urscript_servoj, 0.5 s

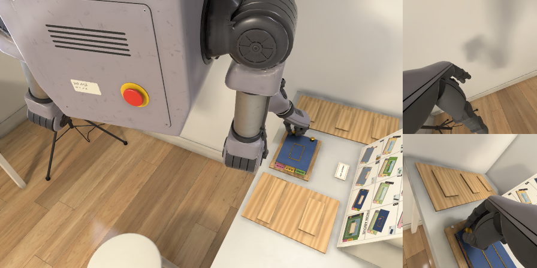R joints 1 -3 75 -40 -65 81, 436 -337 781, 1 1 -100, 39 -92 -1, 8, tips 15 36 124, 21 59 125, 5 58 125, -12 43 55, -28 40 51. L joints 0 21 100 19 -62 4, 487 386 893, 0 0 -100, -100 0 0, 96, tips 15 12 123, 26 -105 124, 5 -106 125, -16 -106 122, -40 -102 103. Torso joints 644. Base. Camera -405 -270 1619, 65 23 -73, 29 -96 -5
servoj([0.0201, -0.0538, 1.3088, -0.7067, -1.1408, 1.4104]) # right
rq_move(235) # right
set_thumb([0.015, 0.036, 0.124]) # right
set_index([0.021, 0.059, 0.125]) # right
set_middle([0.005, 0.058, 0.125]) # right
set_ring([-0.012, 0.043, 0.055]) # right
set_little([-0.028, 0.040, 0.051]) # right
servoj([-0.0040, 0.3672, 1.7415, 0.3294, -1.0790, 0.0699]) # left
rq_move(0) # left
set_thumb([0.015, 0.012, 0.123]) # left
set_index([0.026, -0.105, 0.124]) # left
set_middle([0.005, -0.106, 0.125]) # left
set_ring([-0.016, -0.106, 0.122]) # left
set_little([-0.040, -0.102, 0.103]) # left
set_torso([0.644])
set_base([0.000, 0.000, 0.0000])

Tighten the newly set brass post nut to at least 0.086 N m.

servoj([0.3681, -0.0576, 0.8723, -0.5514, -1.6646, 2.3080]) # right
rq_move(255) # right
set_thumb([0.016, 0.049, 0.119]) # right
set_index([0.021, 0.053, 0.123]) # right
set_middle([0.005, 0.051, 0.122]) # right
set_little([-0.027, 0.040, 0.051]) # right
servoj([-0.0040, 0.3678, 1.7418, 0.3310, -1.0797, 0.0700]) # left
set_base([0.000, 0.000, -0.0003])
